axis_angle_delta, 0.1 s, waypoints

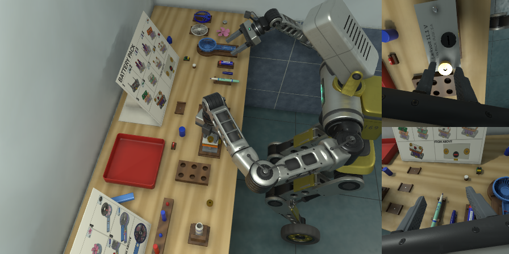R 458 -300 171, 76 31 -57, 38 -93 0, 72. L 486 148 114, 0 0 -100, -93 37 0, 33. Base. Camera 428 859 1224, 10 -55 -83, -99 -17 -1

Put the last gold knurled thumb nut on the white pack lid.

right position: 0.0 0.1 0.0
left position: 0.0 0.0 1.2; rotation: -0.05 0.01 1.00 28.9
base: 0.0 0.0 0.0
